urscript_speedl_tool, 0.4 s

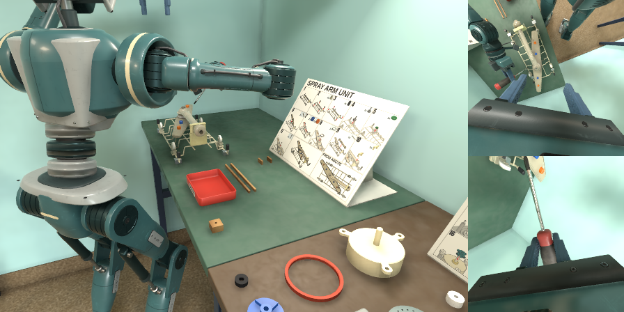R -88 226 1233, -13 27 95, -80 -60 6, 27. L -266 -20 1131, -2 100 0, -98 -2 22, 74. Base. Camera 466, 0 42 91, 100 0 0

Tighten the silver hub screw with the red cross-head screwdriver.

speedl(in_tool([0.013, 0.082, -0.010, -0.51, 0.07, -0.48]), a=5) # right
rq_move(255) # right
speedl(in_tool([-0.057, -0.023, 0.030, 0.00, 0.01, -0.69]), a=5) # left
rq_move(134) # left
set_base([0.000, 0.000, 0.000])
